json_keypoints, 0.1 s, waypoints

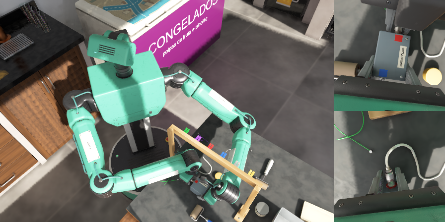R 487 156 831, 0 0 -100, -52 86 0, 28. L 564 195 826, -43 -26 -86, -52 86 0, 60. Base. Camera 939 -44 2047, -58 15 -80, 32 94 -6
{"right": {"points": [486.6, 156.1, 951.1, 499.5, 135.7, 831.2, 474.7, 176.7, 831.1]}, "left": {"points": [615.6, 226.2, 929.4, 543.1, 229.0, 825.7, 584.4, 160.6, 825.8]}, "base": [0.0, 0.0, 0.000]}

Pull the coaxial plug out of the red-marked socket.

{"right": {"points": [494.3, 118.2, 945.6, 488.1, 129.8, 824.0, 464.5, 168.9, 838.3]}, "left": {"points": [615.0, 226.3, 928.1, 546.1, 225.1, 823.8, 582.2, 165.3, 824.0]}, "base": [0.0, 0.1, 0.000]}
